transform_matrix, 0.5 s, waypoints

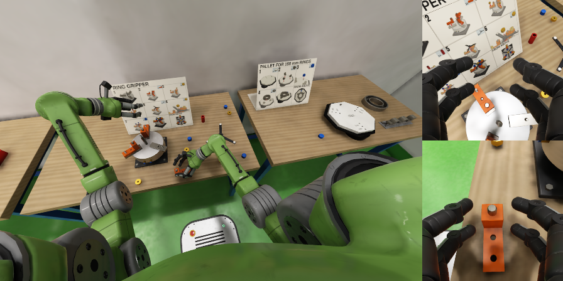R 413 90 50, -8 79 -61, 100 10 0, 44, tips 18 -30 147, 18 30 147, -18 31 146, -18 -30 147. L 638 227 301, 61 -46 -65, -61 -79 0, 45, tips 18 31 147, 18 -31 147, -18 -31 147, -18 31 147. Base. Camera 103 -14 740, 55 -12 -83, -21 -98 0
right matrix: -0.056 0.995 -0.078 0.413 0.610 0.096 0.786 0.090 0.790 -0.004 -0.613 0.050; gripper: 0.044; thumb: 0.018 -0.030 0.147; index: 0.018 0.030 0.147; middle: -0.018 0.031 0.146; ring: -0.018 -0.030 0.147
left matrix: 0.513 -0.608 0.606 0.638 -0.392 -0.794 -0.465 0.227 0.764 0.000 -0.645 0.301; gripper: 0.045; thumb: 0.018 0.031 0.147; index: 0.018 -0.031 0.147; middle: -0.018 -0.031 0.147; ring: -0.018 0.031 0.147
base: 0.000 0.000 0.000

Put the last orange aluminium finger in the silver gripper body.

right matrix: -0.056 0.996 -0.075 0.413 0.611 0.094 0.786 0.090 0.790 -0.002 -0.614 0.028; gripper: 0.021; thumb: 0.018 -0.017 0.145; index: 0.018 0.017 0.145; middle: -0.018 0.017 0.145; ring: -0.018 -0.017 0.145
left matrix: 0.512 -0.608 0.607 0.638 -0.392 -0.794 -0.465 0.227 0.764 0.000 -0.645 0.301; gripper: 0.046; thumb: 0.018 0.032 0.147
